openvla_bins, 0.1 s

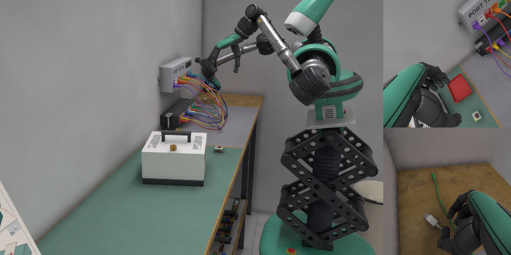R 91 -194 2237, -33 77 55, 78 -11 62, 6, tips 18 32 106, 18 63 108, 7 43 74, -10 40 66, -22 39 59. L 124 -216 1442, -1 95 30, 95 10 -29, 61, tips 15 -9 125, 21 -85 126, 4 -85 125, -12 -86 122, -27 -87 110. Base. Camera 538, 1 -95 -30

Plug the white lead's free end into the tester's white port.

127 131 131 128 128 128 16 128 128 128 128 128 128 128 128 128 128 128 128 128 128 128 128 128 128 128 128 128 161 128 128 128 128 128 128 128 128 128 128 128 128 128 128 128 128 128 128
